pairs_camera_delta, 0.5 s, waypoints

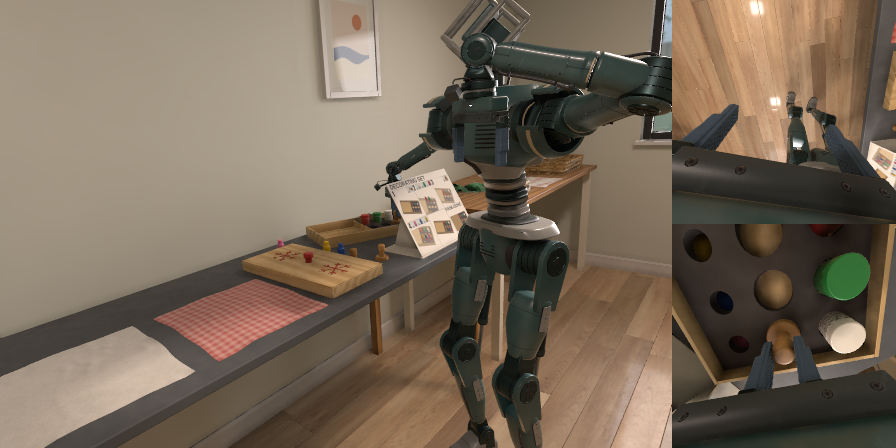R 278 -49 2012, 8 96 25, -41 -20 89, 25. L 295 -136 902, 7 97 25, -42 -20 89, 110. Base. Camera 1336, -8 -97 -25

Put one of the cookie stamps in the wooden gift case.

R: position x=+0 y=+5 z=+1 grip=-4 | L: position x=+0 y=+0 z=+0
